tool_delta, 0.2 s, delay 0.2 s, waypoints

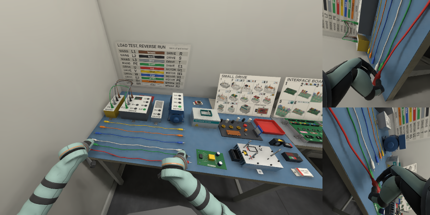R 133 563 224, 50 86 -6, 12 0 99, 2, tips 15 29 90, 15 49 91, 5 38 52. L -393 563 288, -50 86 4, -8 0 -100, 2, tips 15 -28 90, 15 -48 92, 5 -38 53. Base. Head -7 36. Camera 602, 1 66 75, 100 -1 0

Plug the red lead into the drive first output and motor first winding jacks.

R498501493500500501498t502507497i501493496m500500500 L499499492500500500498t501493496i502508496m500500501 B499499500
